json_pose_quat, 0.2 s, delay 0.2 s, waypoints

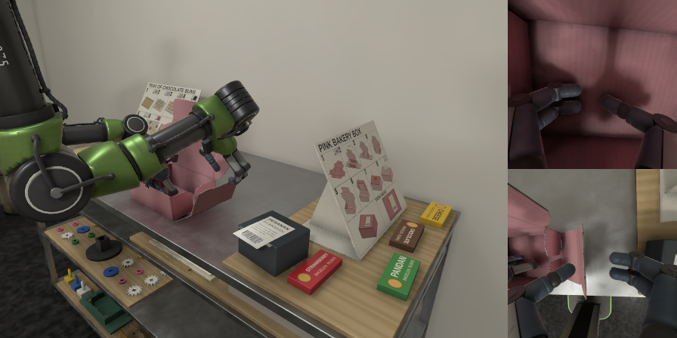R 517 -171 152, 33 15 -93, 7 -99 -14, 44, tips 0 -31 130, 12 30 131, -12 30 130. L 496 90 1, 21 0 -98, 2 -100 0, 24, tips 0 19 126, 12 -22 130, -12 -21 127. Base. Camera -11 -745 463, 69 63 -35, 68 -73 2
{"right": {"position": [0.517, -0.171, 0.152], "rotation": [0.074, -0.982, -0.023, -0.171], "gripper": 0.044, "thumb": [0.000, -0.031, 0.130], "index": [0.012, 0.030, 0.131], "middle": [-0.012, 0.030, 0.130]}, "left": {"position": [0.496, 0.090, 0.001], "rotation": [0.001, -0.995, -0.009, -0.104], "gripper": 0.024, "thumb": [0.000, 0.019, 0.126], "index": [0.012, -0.022, 0.130], "middle": [-0.012, -0.021, 0.127]}, "base": [0.000, 0.000, 0.000]}

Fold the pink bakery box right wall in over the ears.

{"right": {"position": [0.519, -0.195, 0.076], "rotation": [0.125, -0.977, -0.027, -0.171], "gripper": 0.043, "thumb": [0.000, -0.032, 0.130], "index": [0.012, 0.029, 0.131], "middle": [-0.012, 0.029, 0.131]}, "left": {"position": [0.495, 0.090, -0.010], "rotation": [0.001, -0.995, -0.009, -0.103], "gripper": 0.028, "thumb": [0.000, 0.023, 0.129], "middle": [-0.012, -0.022, 0.131]}, "base": [0.000, 0.001, -0.001]}
